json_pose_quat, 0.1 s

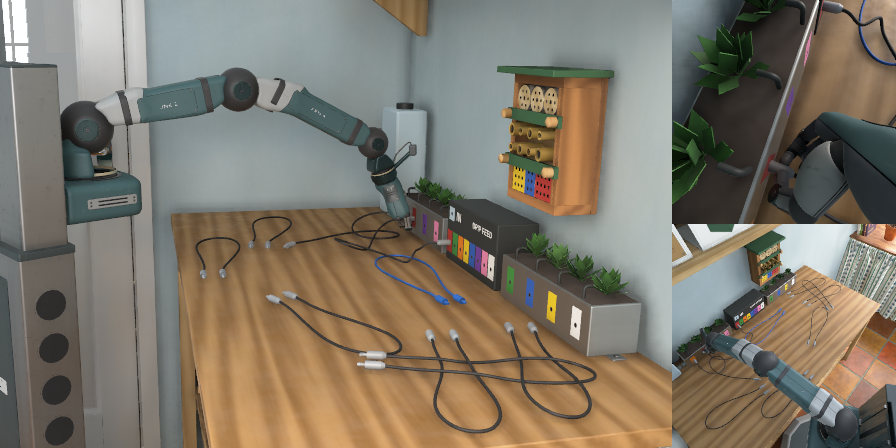R 778 -300 35, 73 25 -64, -40 -59 -70, 1, tips 16 35 107, 18 57 110, 6 46 62. Base. Camera -734 -1617 479, 67 71 -22, 73 -69 2
{"arm": {"position": [0.778, -0.300, 0.035], "rotation": [0.286, -0.834, 0.351, -0.316], "gripper": 0.001, "thumb": [0.016, 0.035, 0.107], "index": [0.018, 0.057, 0.110], "middle": [0.006, 0.046, 0.062]}, "base": [0.000, 0.000, 0.000]}

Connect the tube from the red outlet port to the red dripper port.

{"arm": {"position": [0.778, -0.299, 0.036], "gripper": 0.007, "thumb": [0.016, 0.030, 0.107], "index": [0.017, 0.062, 0.110], "middle": [0.006, 0.046, 0.063]}}
